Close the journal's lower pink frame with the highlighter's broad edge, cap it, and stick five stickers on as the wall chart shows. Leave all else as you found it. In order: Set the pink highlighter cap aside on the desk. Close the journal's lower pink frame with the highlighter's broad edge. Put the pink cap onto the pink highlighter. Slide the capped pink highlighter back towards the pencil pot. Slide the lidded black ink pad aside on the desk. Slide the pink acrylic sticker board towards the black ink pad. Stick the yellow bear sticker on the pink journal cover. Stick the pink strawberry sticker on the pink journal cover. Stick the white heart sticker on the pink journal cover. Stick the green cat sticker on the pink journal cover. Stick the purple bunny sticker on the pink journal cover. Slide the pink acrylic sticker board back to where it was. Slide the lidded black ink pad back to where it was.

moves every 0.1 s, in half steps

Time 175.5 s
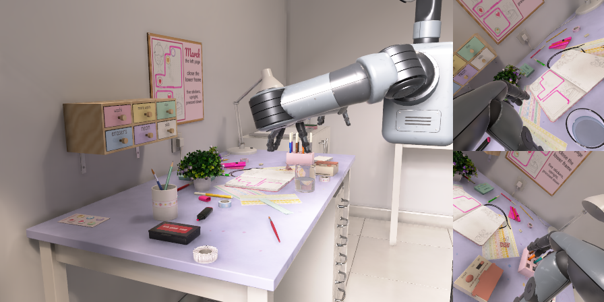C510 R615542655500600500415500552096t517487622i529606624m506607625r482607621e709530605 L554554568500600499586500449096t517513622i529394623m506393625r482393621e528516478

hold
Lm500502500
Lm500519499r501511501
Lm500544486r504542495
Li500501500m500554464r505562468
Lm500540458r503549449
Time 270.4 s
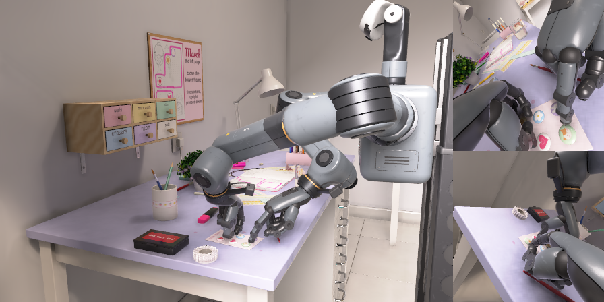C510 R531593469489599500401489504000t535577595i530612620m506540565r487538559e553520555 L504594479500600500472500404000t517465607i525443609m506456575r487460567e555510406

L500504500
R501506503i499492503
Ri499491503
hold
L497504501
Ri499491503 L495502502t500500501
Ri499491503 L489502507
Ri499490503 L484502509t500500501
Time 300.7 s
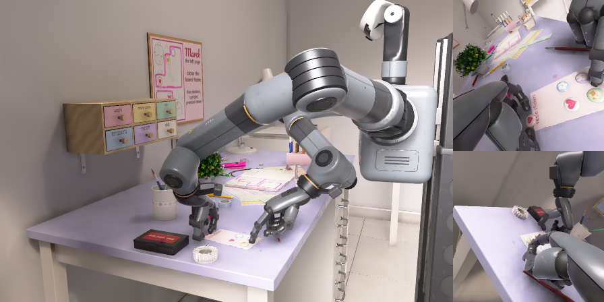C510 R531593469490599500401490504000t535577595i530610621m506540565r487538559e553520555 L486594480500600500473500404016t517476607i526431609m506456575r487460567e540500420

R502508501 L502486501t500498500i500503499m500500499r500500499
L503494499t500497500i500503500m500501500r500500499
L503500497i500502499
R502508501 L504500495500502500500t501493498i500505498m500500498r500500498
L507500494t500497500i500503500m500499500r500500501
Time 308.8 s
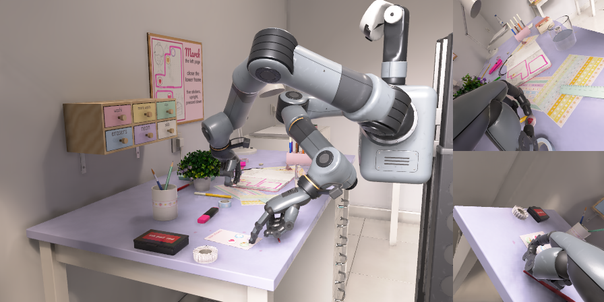C510 R531594469489599500401489504000t535577595i530610621m506540565r487538559e553520555 L505579549500600499475499403005t517470607i525440609m506457572r487460565e525486456

L538502593502498501500e498482587
Ri500494501 L538502595502498501500t500499500
Ri500494501 L536502594502496501500
L534506593
Ri500493502 L529510594502498501500e516504591
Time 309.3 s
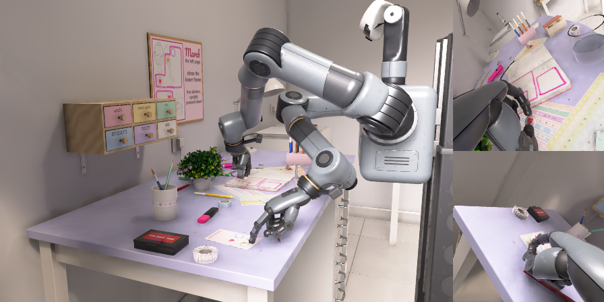C510 R531594469489599500401489504000t535577595i530610620m506540565r487538559e553520555 L515580575500600499478499403005t517470608i525440609m506457573r487460565e526484480

Ri500492503 L526514591502496501500
Ri500492503 L521518582
Ri500492503 L513514562
Ri500493503 L507510539
Ri500493503 L504504518
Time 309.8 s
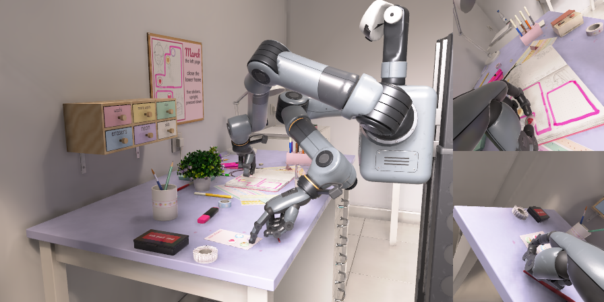C510 R531594469489599500401489504000t535577595i530610620m506540565r487538559e553520555 L520584594500600500479500402005t517470608i525440609m506457573r487460565e529489498

hold
Ri500493502 L498500499
Ri500493502 L496500499500498500500
Ri500493502
hold
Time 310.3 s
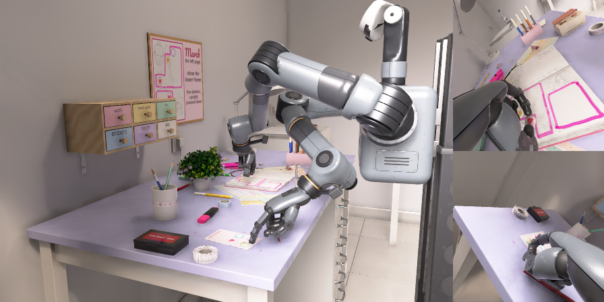C510 R531594469489599500401489504000t535577595i530610621m506540565r487538559e553520555 L520584595500600500480500402005t517470608i525440609m506457573r487460565e529489499

L501502498500502500500
L506512500500508500500
L511524500500512500500
L513532500500514500500
L511536500501514498500
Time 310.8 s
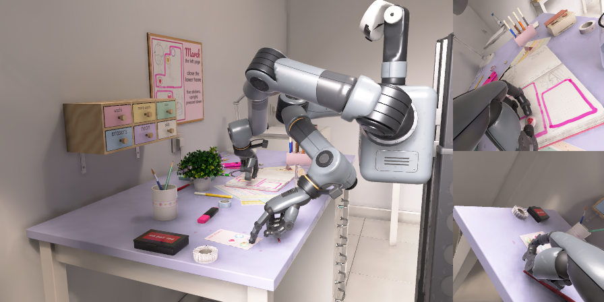C510 R531594469489599500401489504000t535577595i530610620m506540565r487538559e553520555 L522589595500600500472500404005t517470608i525440609m506457573r487460565e527494499

Ri500494503 L505528498e492524504
L501518498
hold
hold
Ri500493502 L500506500500500500500t501499500
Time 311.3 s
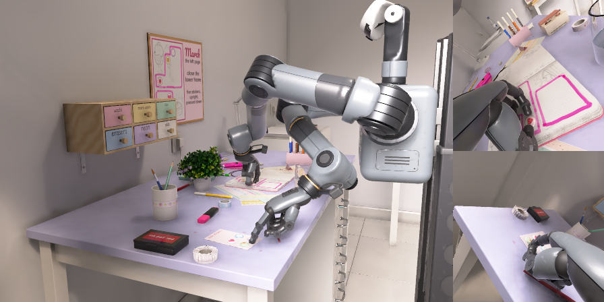C510 R531593469489599500401489504000t535577595i530610621m506540565r487538559e553520555 L523592595500600500469500405006t517471607i525441609m506457573r487460565e526497500

Ri500493502
Lt501498500r500500499
Ri500495501 L501502498i500502500m500500499
Ri500494502 L501500498
Ri500494502 L498500499m500500498r500500499
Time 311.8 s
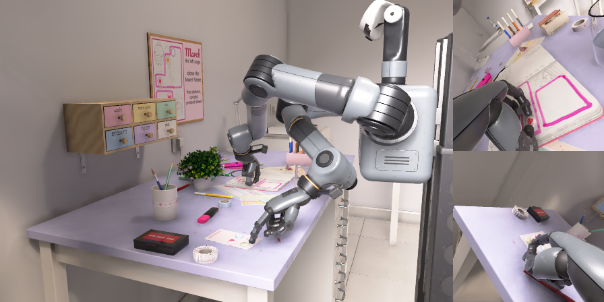C510 R531594469489599500401489504000t535577595i530610621m506540565r487538559e553520555 L523592595500600500469500405005t517471608i525441609m506457572r487460564e526497500

Ri500494502 L496500499i500501499m500500499
Ri500494502 Lt500499500m500500501
Ri500494502 Lt500501500i500499500m500500501r500500501
Ri500494502 L498500499t500502500i500499500
Ri500494502 Lt500503500i500498500
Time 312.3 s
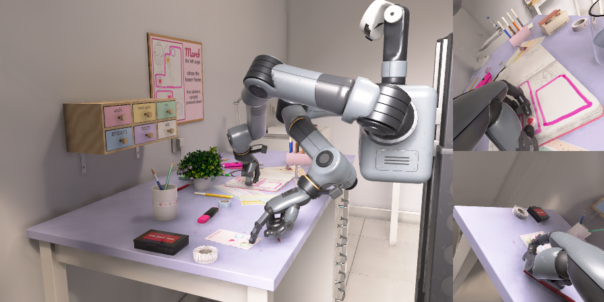C510 R531594469489599500401489504000t535577595i530610620m506540565r487538559e553520555 L523592595500600500469500405007t517472608i525440609m506457572r487460564e526497499

Ri500494502 Lt500503500i500497500
Ri500494502 Lt500504500i501495500
Ri500494502 Lt500501500i501495500m500500501r500500501
Ri500494502 Lm500500502
Lt500499500r500500502
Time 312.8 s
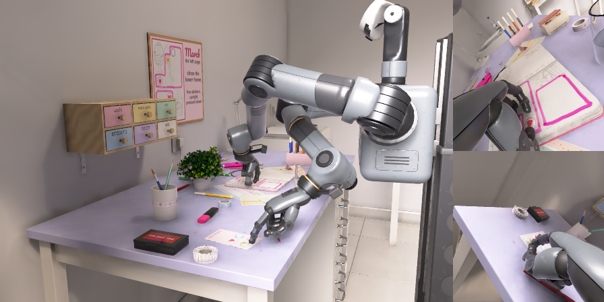C510 R531594469489599500401489504000t535577595i530610620m506540565r487538559e553520555 L523592595500600500469500405012t517474608i526434609m506457574r487460565e526497499

hold
hold
L499496497t500497500i500503500m500499501
L499492497t500497499i500503499m500499500
L499494497t501490496i499510495m500500498r500500498
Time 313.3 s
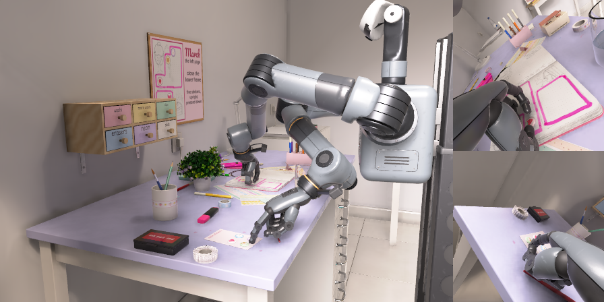C510 R531594469489599500401489504000t535577595i530610620m506540565r487538559e553520555 L523591595500600500469500405008t517471607i525437608m506456574r487460567e526496499

L500498496t500497500i500504500m500500501r500500501
Ri500493502 Lm500500501r500500501
Lt500503501i500499501r500500501
L500502500t501493497i499509496m500500498r500500498
Ri500493503 L500506500t500500501i500499501m500501500r500500499
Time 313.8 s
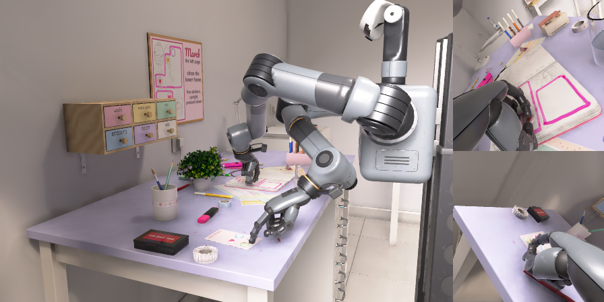C510 R531594469489599500401489504000t535577595i530610620m506540565r487538559e553520555 L523591594500600500469500405000t518465606i525445606m506456574r487460566e526496498

Ri500493503 L498506499t499501501m500500501
Ri500493503 L498506499t499503502m500500501r500500501
hold
Ri500493502 Lt500502500i500495501
Ri500493502 L499504497i500494502
L498504495
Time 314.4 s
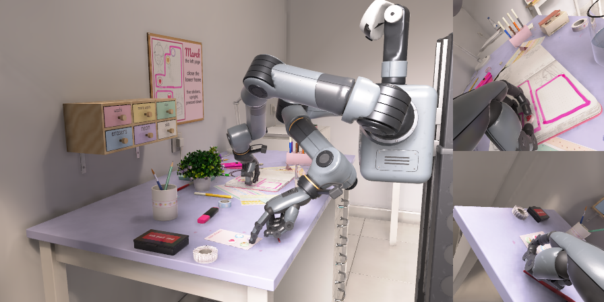C510 R531594469489599500401489504000t535577595i530610621m506540565r487538559e553520555 L523592594500600500469500405005t517469607i525439608m506456575r487460567e526497498

L498504495t500503500i500493502
Ri500494502
L498504495t500504500i501493502
Li500494502
L497500497
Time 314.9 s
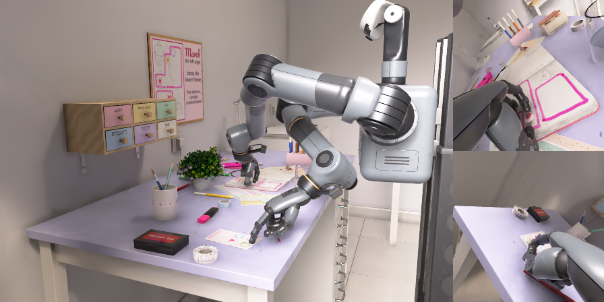C510 R531594469489599500401489504000t535577595i530610621m506540565r487538559e553520555 L522592593500600501469501405012t517473607i526432609m506456575r487460567e525496497

L497496497497500501500
L494494493492500505500
L491494490486500510500i500501500
L489494490483500511500i500503499
L490498492486500508500i500504499
